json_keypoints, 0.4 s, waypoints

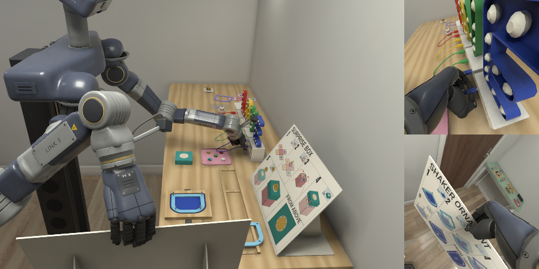R 264 -568 1222, -5 9 -99, 46 -88 -11, 0, tips 18 46 123, 20 59 125, 3 53 124, -11 47 119, -28 54 110. L 658 299 889, 45 -2 -89, 6 -100 5, 1, tips 15 -35 106, 18 -57 109, 6 -45 63, -10 -43 56, -22 -42 51. Base. Camera 338 -1001 1667, 7 88 -47, 100 -6 4
{"right": {"points": [270.5, -579.0, 1340.9, 259.8, -558.9, 1222.7, 269.1, -576.5, 1220.6], "thumb": [17.5, 45.7, 122.6], "index": [20.3, 58.6, 125.3], "middle": [3.0, 52.9, 124.3], "ring": [-11.4, 47.4, 119.5], "little": [-28.0, 53.7, 109.6]}, "left": {"points": [604.3, 301.4, 996.3, 658.8, 288.4, 889.6, 657.5, 309.3, 888.5], "thumb": [15.2, -35.0, 106.1], "index": [18.3, -57.3, 108.6], "middle": [6.2, -44.7, 62.5], "ring": [-10.3, -43.2, 55.9], "little": [-22.1, -42.2, 50.8]}, "base": [0.0, 0.0, 0.000]}

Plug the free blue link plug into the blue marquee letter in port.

{"right": {"points": [271.9, -578.9, 1341.5, 261.2, -558.9, 1223.3, 270.4, -576.5, 1221.1], "thumb": [10.7, 76.1, 104.1], "index": [19.4, 32.6, 112.3], "middle": [4.3, 44.3, 119.6], "ring": [-10.8, 42.9, 117.1], "little": [-27.5, 53.2, 109.6]}, "left": {"points": [611.4, 300.8, 998.4, 666.6, 287.8, 892.1, 665.5, 308.1, 891.0], "thumb": [21.6, -57.7, 91.2], "index": [24.0, -35.1, 91.4], "middle": [6.2, -44.7, 62.4], "ring": [-10.4, -43.5, 55.8], "little": [-21.6, -41.8, 50.9]}, "base": [0.1, 0.0, 0.000]}
